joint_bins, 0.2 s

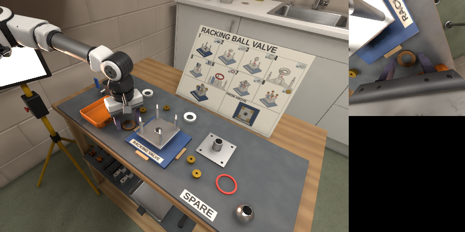R joints -45 102 92 129 81 80 35, 593 -125 27, 0 -1 -100, -89 46 0, 59. Torso joints 508. Camera 263 -472 504, 65 33 -69, 49 -87 5

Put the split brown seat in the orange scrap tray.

128 128 128 128 128 128 128 98 128
